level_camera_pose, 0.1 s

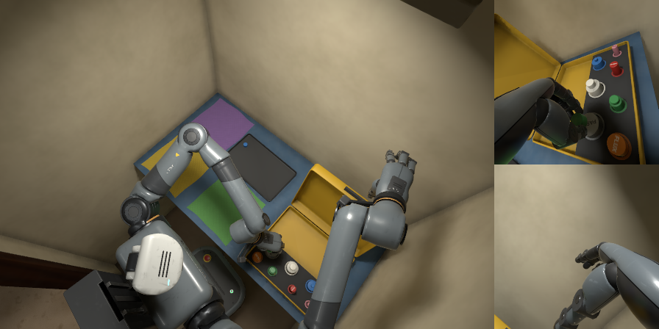R 352 696 294, 24 88 41, 46 -47 75, 96, tips 17 -13 122, 29 106 123, 6 107 125, -18 107 121. L 86 1154 180, 0 100 0, -99 0 11, 18, tips 17 -30 123, 25 -64 124, 6 -65 124, -14 -42 56. Camera 1261, 0 91 42, 100 0 0
R588674324524588541546453575096t500500500i500500500m500500500r500500500 L521789295500600500401500511018t500500500i500500500m500500500r500500500

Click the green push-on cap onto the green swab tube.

L523789284500600500402500520003t504470488i499516494m500516493
